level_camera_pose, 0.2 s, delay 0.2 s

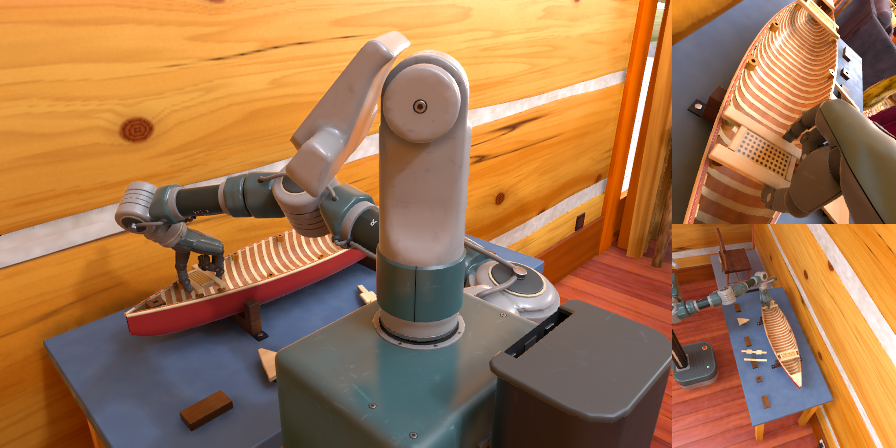R -284 521 940, -1 100 2, 75 -1 66, 34, tips 14 12 124, 15 78 125, 6 45 63, -10 43 56, -22 42 51. Base. Camera 650, -1 40 92, 100 3 0
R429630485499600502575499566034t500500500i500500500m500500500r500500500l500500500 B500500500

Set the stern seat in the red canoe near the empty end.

R429631485498600503575500566019t503522497i502479496l501500500
